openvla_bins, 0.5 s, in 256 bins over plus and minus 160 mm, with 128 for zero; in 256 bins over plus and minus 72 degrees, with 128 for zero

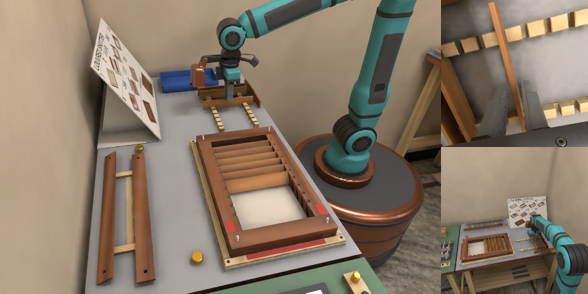R 29 -180 1134, -1 78 62, 24 60 -76, 18. Camera 607, 2 -78 -62

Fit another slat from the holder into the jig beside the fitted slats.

128 128 128 128 128 128 0
